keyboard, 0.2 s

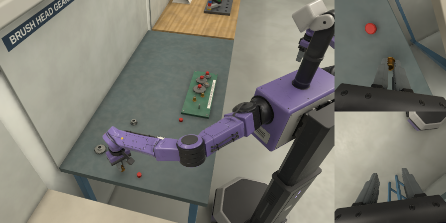R 797 882 1319, 0 100 0, -82 0 -57, 50. L -223 1016 655, 0 100 0, -82 0 -57, 15. Base. Camera 1063, -1 71 70, 100 1 0

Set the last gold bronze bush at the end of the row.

L> d22 r31 w23 e2 x15
